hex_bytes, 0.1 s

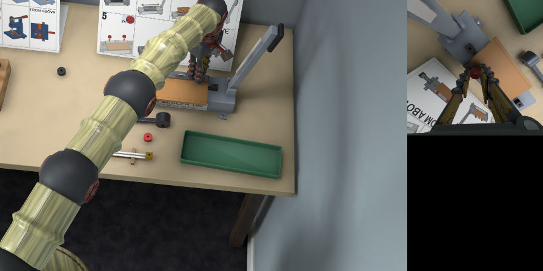R 163 1571 1111, -1 100 0, -67 -1 -74, 23. Camera 1665, 10 86 49, 99 -11 0

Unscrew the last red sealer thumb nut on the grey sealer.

8008008007FF7F5572E17
